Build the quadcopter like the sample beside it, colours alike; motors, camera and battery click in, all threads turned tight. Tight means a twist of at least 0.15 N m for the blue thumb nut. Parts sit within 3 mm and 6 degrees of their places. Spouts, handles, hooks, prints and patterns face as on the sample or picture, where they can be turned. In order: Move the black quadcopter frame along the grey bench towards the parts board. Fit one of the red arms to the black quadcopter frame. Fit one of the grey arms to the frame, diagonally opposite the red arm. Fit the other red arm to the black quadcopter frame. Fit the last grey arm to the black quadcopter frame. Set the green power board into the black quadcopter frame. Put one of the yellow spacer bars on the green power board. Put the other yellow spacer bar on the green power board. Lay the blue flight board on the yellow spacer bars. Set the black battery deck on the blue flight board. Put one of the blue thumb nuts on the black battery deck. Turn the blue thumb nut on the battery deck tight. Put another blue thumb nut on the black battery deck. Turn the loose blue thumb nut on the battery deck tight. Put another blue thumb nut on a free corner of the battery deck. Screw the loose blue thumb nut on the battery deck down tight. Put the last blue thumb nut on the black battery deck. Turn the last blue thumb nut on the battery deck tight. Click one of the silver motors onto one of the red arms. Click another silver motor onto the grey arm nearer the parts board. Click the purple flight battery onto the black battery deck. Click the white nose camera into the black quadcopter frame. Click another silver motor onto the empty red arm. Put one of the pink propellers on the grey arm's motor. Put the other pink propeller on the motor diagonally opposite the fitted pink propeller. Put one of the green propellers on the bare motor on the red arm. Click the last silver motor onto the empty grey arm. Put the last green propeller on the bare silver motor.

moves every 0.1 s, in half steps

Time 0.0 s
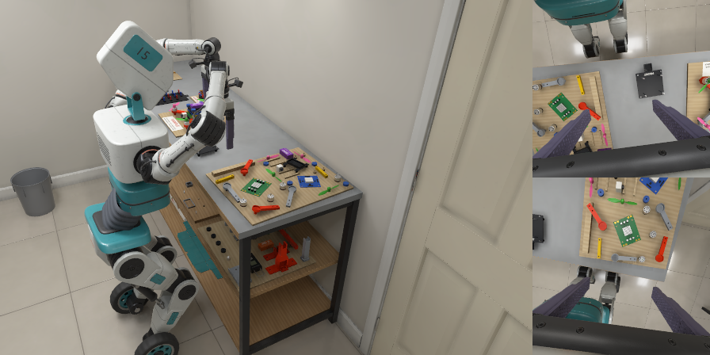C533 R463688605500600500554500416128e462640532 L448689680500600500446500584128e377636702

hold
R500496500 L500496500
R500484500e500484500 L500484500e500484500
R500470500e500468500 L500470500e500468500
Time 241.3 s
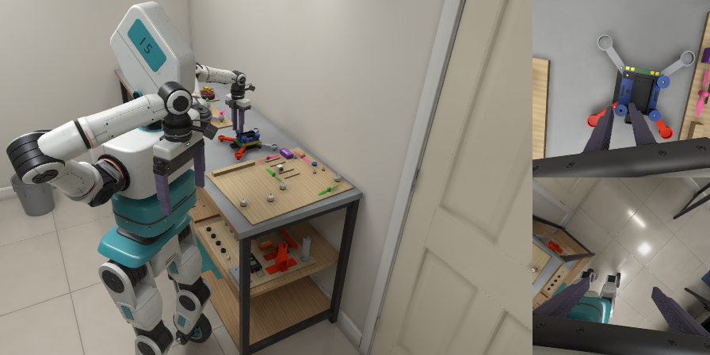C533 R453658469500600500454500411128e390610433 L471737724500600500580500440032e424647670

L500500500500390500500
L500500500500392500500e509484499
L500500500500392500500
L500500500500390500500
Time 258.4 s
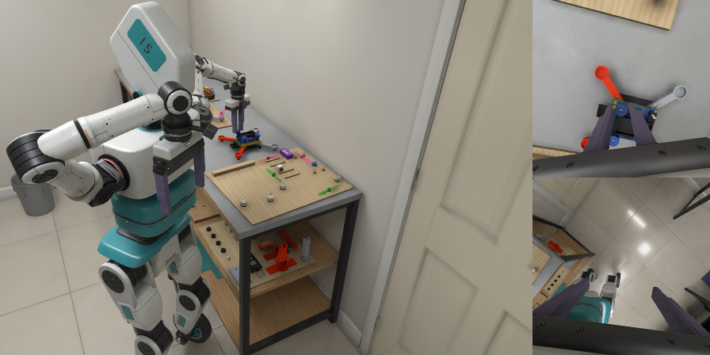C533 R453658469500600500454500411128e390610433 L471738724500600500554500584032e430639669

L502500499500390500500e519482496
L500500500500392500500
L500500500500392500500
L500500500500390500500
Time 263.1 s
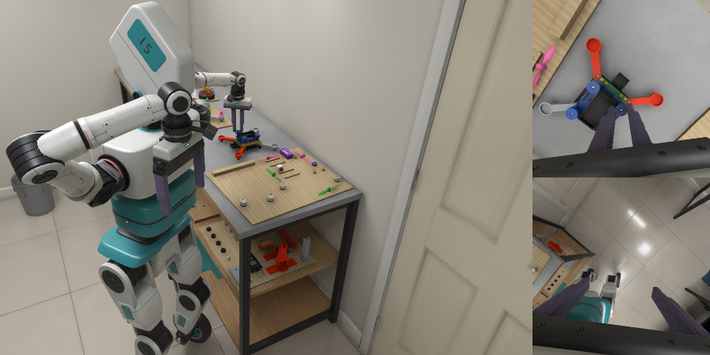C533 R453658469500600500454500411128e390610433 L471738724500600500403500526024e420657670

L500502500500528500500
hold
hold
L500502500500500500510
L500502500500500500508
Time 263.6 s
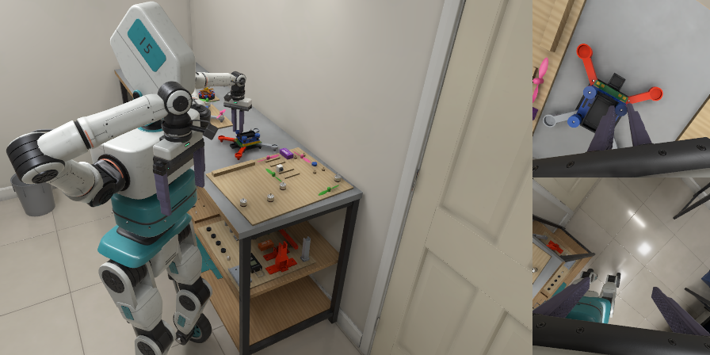C533 R453658469500600500454500411128e390610433 L471738724500600500407500538024e420657670

hold
hold
hold
hold
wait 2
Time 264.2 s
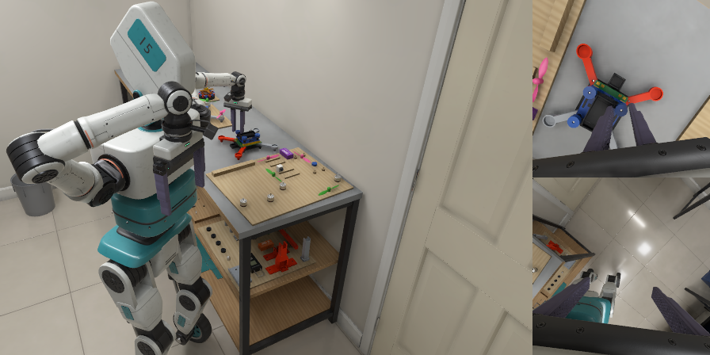C533 R453658469500600500454500411128e390610433 L471738724500600500407500538032e420657670

L500498500500454500500
L500496500500408500500
L502498499500392500500e502490499
L500500500500392500500
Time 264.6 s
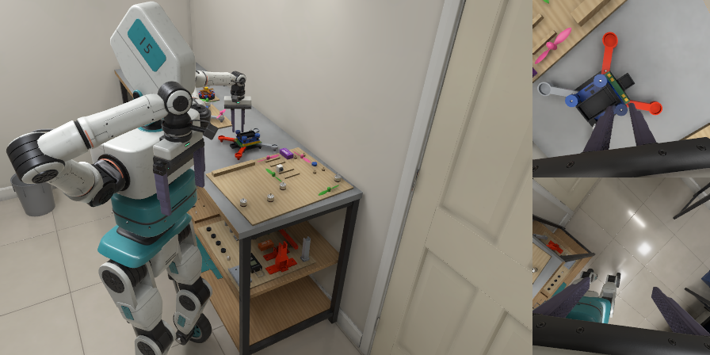C533 R453658469500600500454500411128e390610433 L471738724500600500401500485032e420655670

L500500500500392500500
L500500500500390500500e502492499
L500500500499390498500
L500500500499390498500
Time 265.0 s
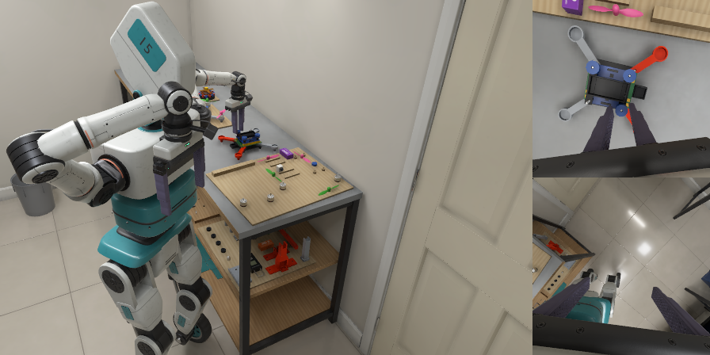C533 R453658469500600500454500411128e390610433 L471738723500600500444500417032e421653670

L500500500500390500500
L500500500500392500500e504488499
L500500500500392500500
L500500500500390500500
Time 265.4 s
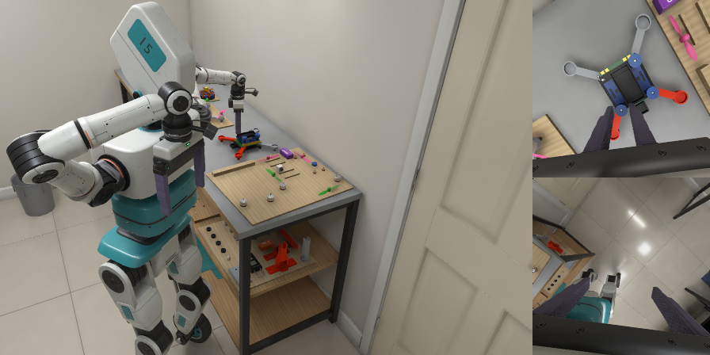C533 R453658469500600500454500411128e390610433 L471738724500600500512500401032e422650670

L500500500500390500500e506484498
L500500500500392500500
L500500500500392500500
L500500500500390500500e509486499
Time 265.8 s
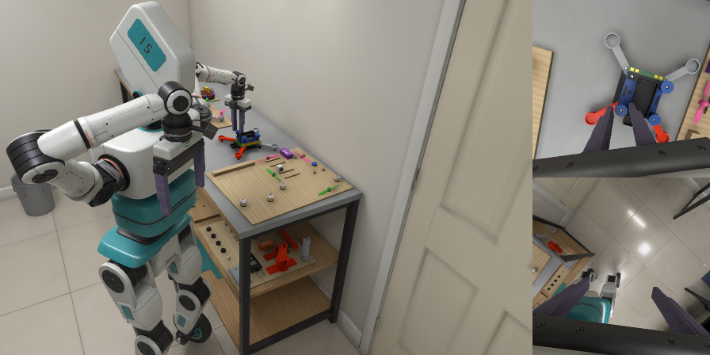C533 R453658469500600500454500411128e390610433 L471738724500600500587500450032e425646670

L500500500500390500500
L500500500500392500500
L500500500500392500500
L500500500500390500500e513482498
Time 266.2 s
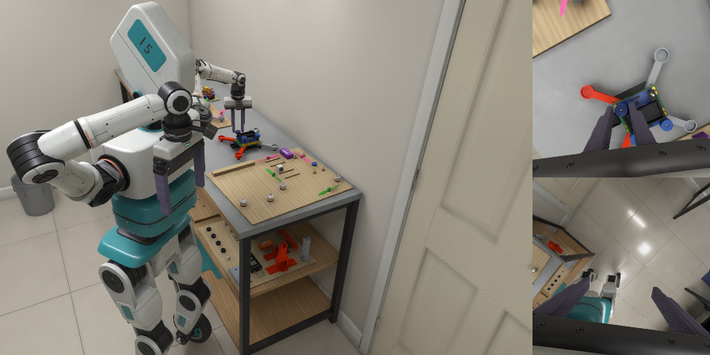C533 R453658469500600500454500411128e390610433 L471738724500600500596500530032e428642669

L500500500500390500500
L500500500500392500500
L502500499500392500500e520482498
L499500498500392500500
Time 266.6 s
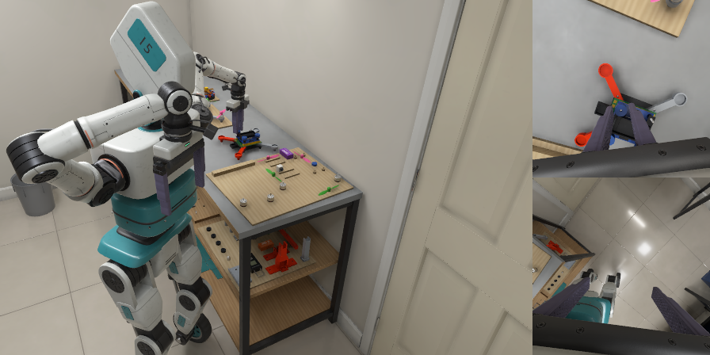C533 R453658469500600500454500411128e390610433 L471738723500600500543500590032e431638669

L500500500500390500500
L500500500500390500500
L500502500500392500500e522486497
L500502500499400498500
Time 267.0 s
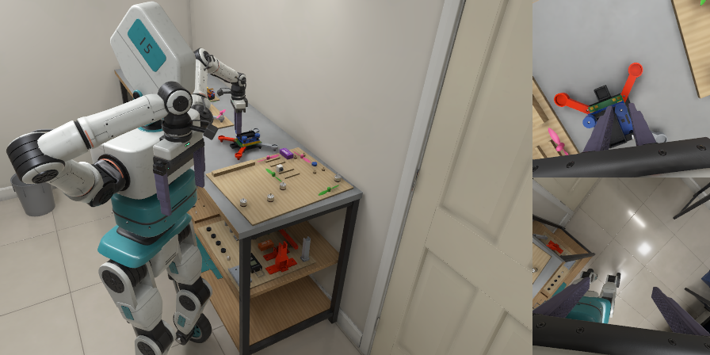C533 R453658469500600500454500411128e390610433 L471738723500600500463500593032e437633668

L500500500499436498500e522488497
hold
hold
hold
L500500500500500500468
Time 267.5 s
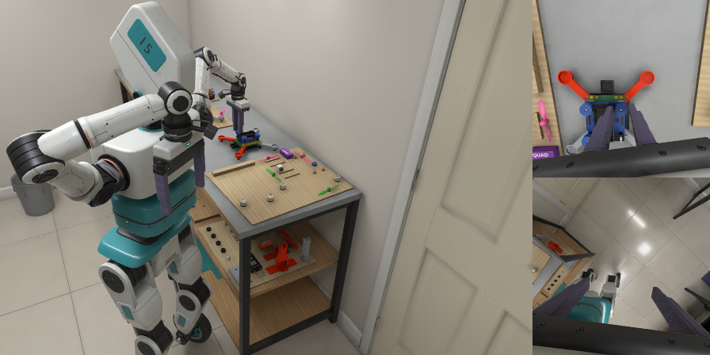C533 R453658469500600500454500411128e390610433 L471738723500600500439500579032e439632667

hold
hold
hold
hold
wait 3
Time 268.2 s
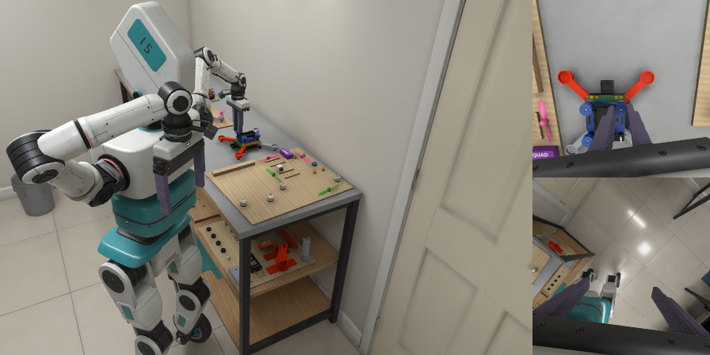C533 R453658469500600500454500411128e390610433 L471738724500600500439500579024e440632667

L500506500500516500500
L500510500500538500500
L500510500500568500500
L500510500500594500500
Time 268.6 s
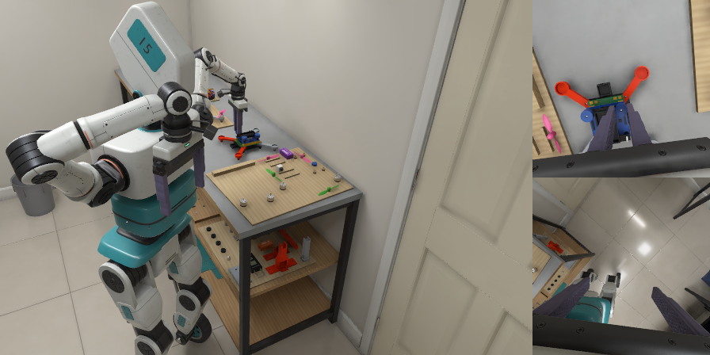C533 R453658469500600500454500411128e390610433 L471738723500600500463500593024e438633668

L500510500500606500500e470524506
L500510500500608500500e470526506
L500510500500610500500e475524505
L500510500500610500500e476524504
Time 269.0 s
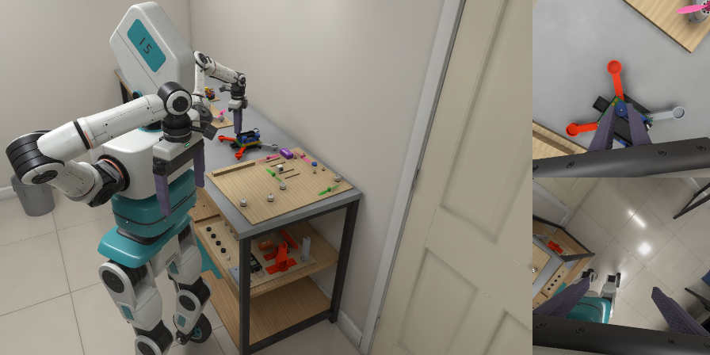C533 R453658469500600500454500411128e390610433 L471738723500600500540500592024e432638669

L500510500500608500500e478524503
L500510500500608500500e481524504
L498510501500610500500e481524504
L500510500500610500500e482522503
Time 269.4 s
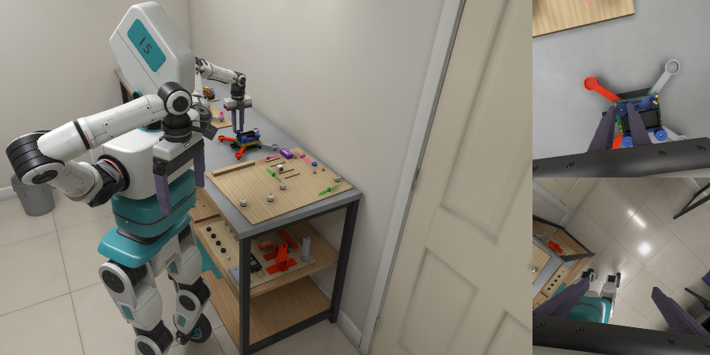C533 R453658469500600500454500411128e390610433 L471738723500600500594500534024e428642670

L500510500502608499500e482522503
L500510500500608500500e484524501
L501510502500610500500
L501510502500610500500
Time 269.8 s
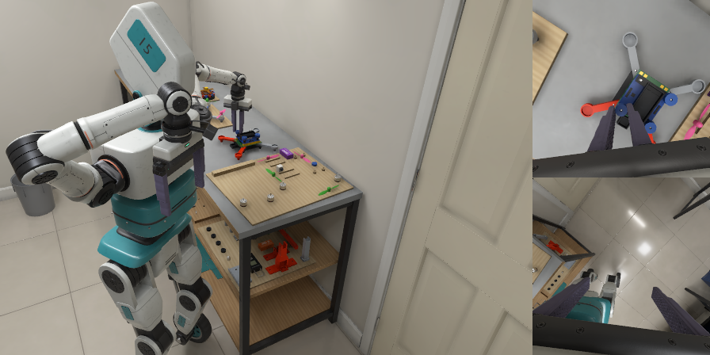C533 R453658469500600500454500411128e390610433 L471738723500600500594500465024e425646670

L501510502500608500500
L501510502500606500500
L501510502500592500500
L501510502500576500500e491520501
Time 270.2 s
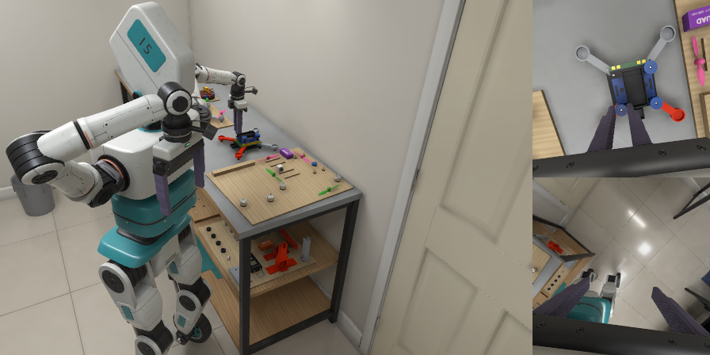C533 R453658469500600500454500411128e390610433 L471738723500600500536500407024e423649670

L501510502500560500500
L500510500500548500500
L500510500500540500500
L500510500500532500500
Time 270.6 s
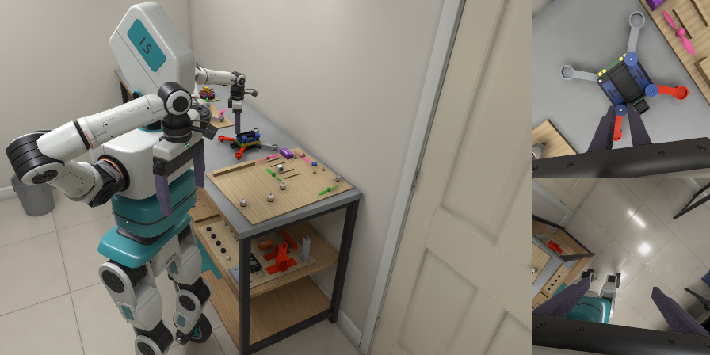C533 R453658469500600500454500411128e390610433 L471738723500600500502500400024e422651670

L500510500498520501500
hold
hold
L502506499
L502502499500502500500
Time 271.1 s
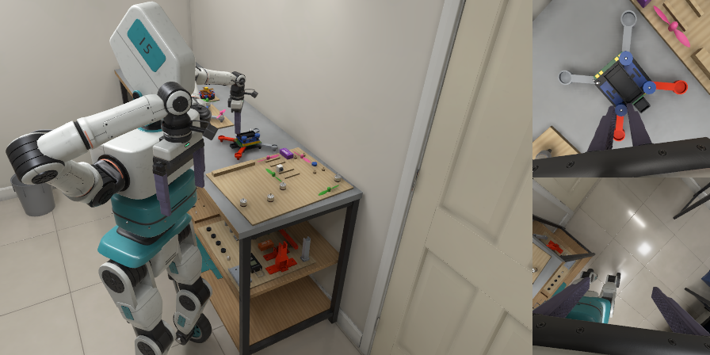C533 R453658469500600500454500411128e390610433 L471738724500600500494500400024e422651670

L502500499
hold
hold
L500500500500500500515
hold
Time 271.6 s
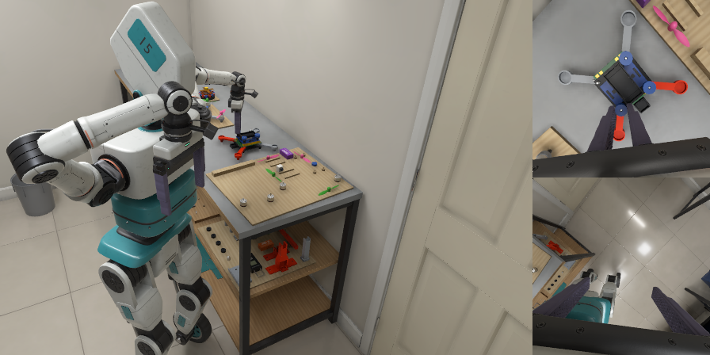C533 R453658469500600500454500411128e390610433 L471738723500600500494500400024e422651670

hold
hold
hold
hold
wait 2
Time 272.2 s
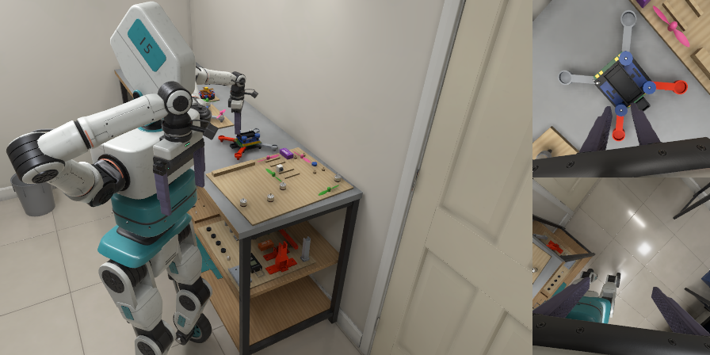C533 R453658469500600500454500411128e390610433 L471738723500600500494500400039e422651670

L502490499
L506478498500498500500
L523472487499490498500
L545474474499480498500
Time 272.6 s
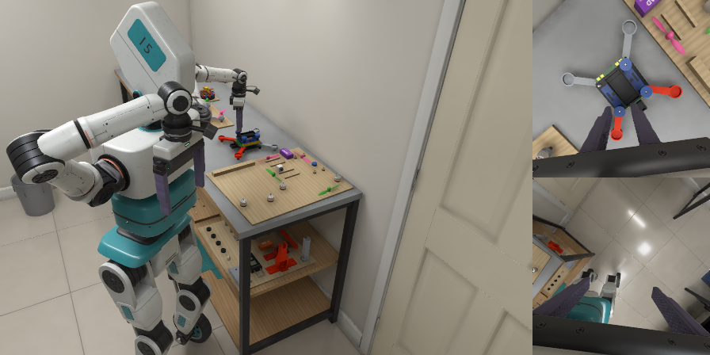C533 R453658469500600500454500411128e390610433 L475733721501600500499500400039e422649670

L563486464501470497500
L574498459501464497500e524492503
L577504457499464496500
L580504457501464494500
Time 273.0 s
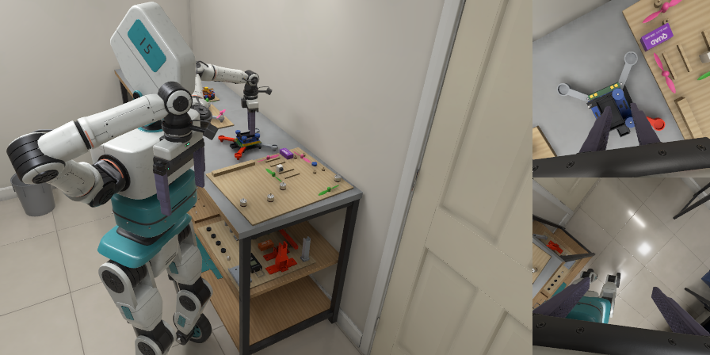C533 R453658469500600500454500411128e390610433 L491733713503600501525500403039e428646670

L579506455502464496500
L577508457502462496500
L577508457501462494500e542498505
L577510457501464494500e545506505
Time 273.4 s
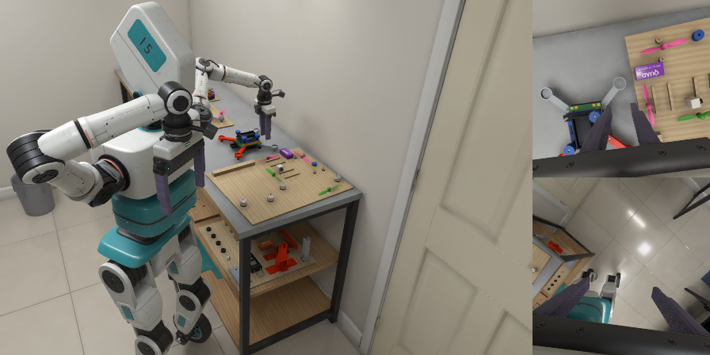C533 R453658469500600500454500411128e390610433 L506734704505600503548500412039e437644671

L578512458502464496500e551506504
L578514458502462496500e554506501
L575514458502462496500e558506499
L575514458502464496500e559514498
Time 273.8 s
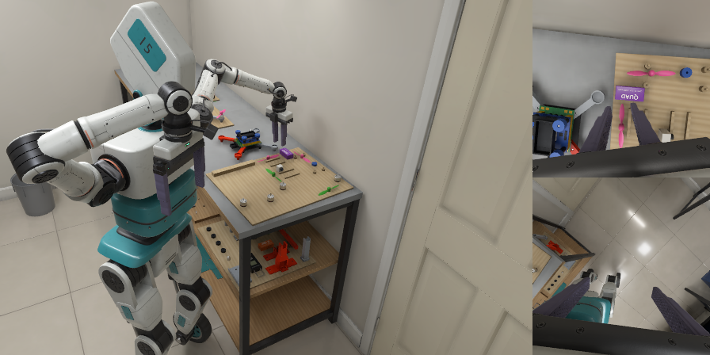C533 R453658469500600500454500411128e390610433 L522737695506600506570500429039e449645672

L576514459503464498500e563520496
L575514458503462498500e566526493
L575514458505462497500e562532491
L575514458505464497500
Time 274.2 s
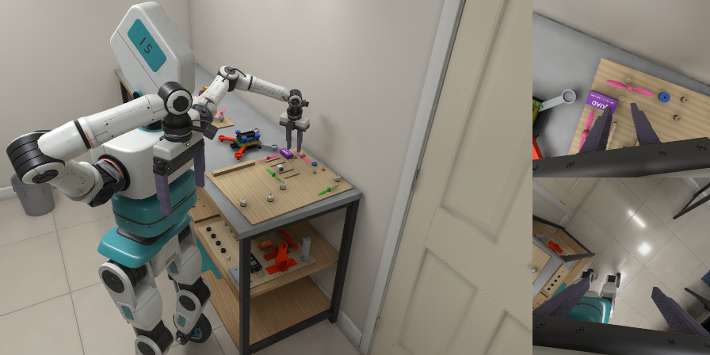C533 R453658469500600500454500411128e390610433 L541740684506599512589500454039e464651670

L575514458503464498500
L574514459503464498500
L569512462503466498500
L559512466503470498500
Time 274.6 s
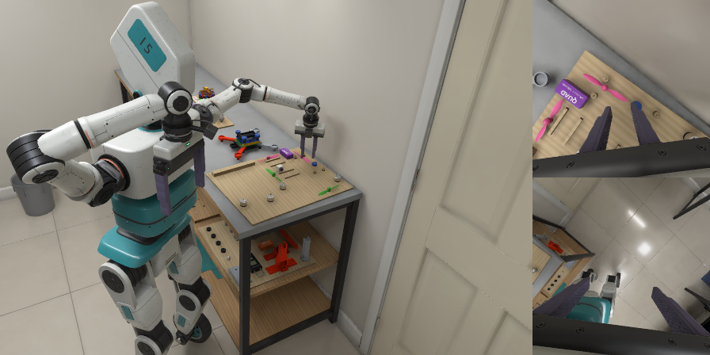C533 R453658469500600500454500411128e390610433 L557743676503599515598500479039e479662665

L545508474503478498500
L532504483503486498500
L519502492502492499500
L509502496500496500500
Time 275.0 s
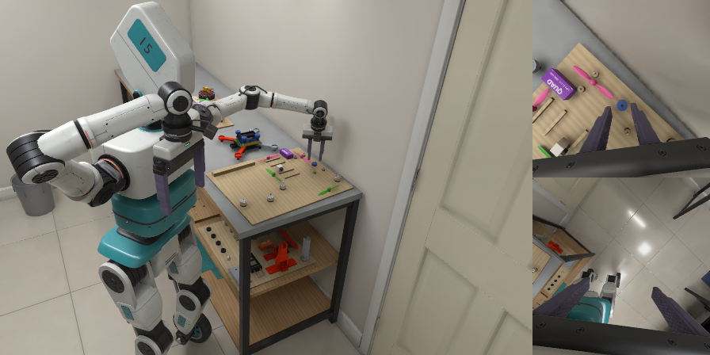C533 R453658469500600500454500411128e390610433 L563744672502599516599500489039e486667661

L503502498
hold
L500500500
hold
hold
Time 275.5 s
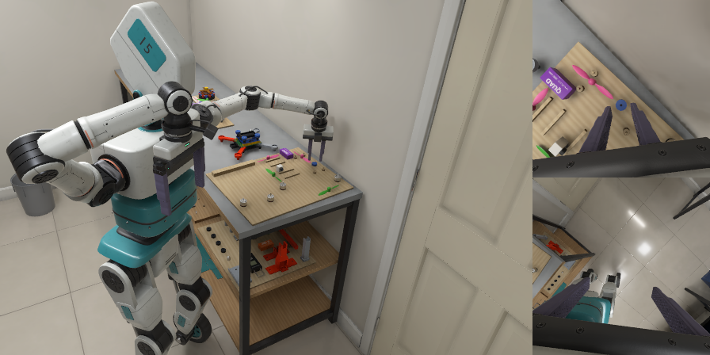C533 R453658469500600500454500411128e390610433 L563744672502599516599500489039e487668660

L501510502
L501518504
L502524506500498500500
L502526506
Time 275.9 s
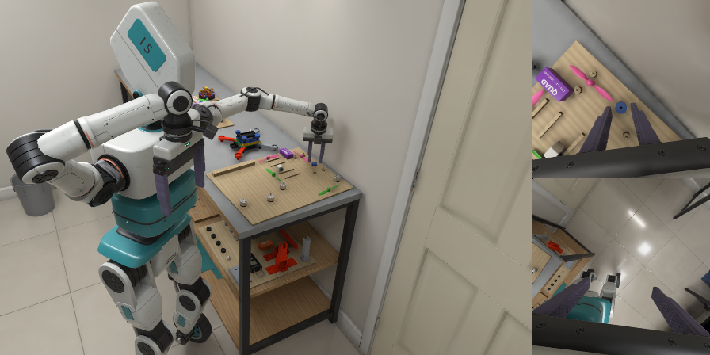C533 R453658469500600500454500411128e390610433 L563748673502599516599500490039e488669660

L499520503
L498512501
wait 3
L500500500500500500461
hold
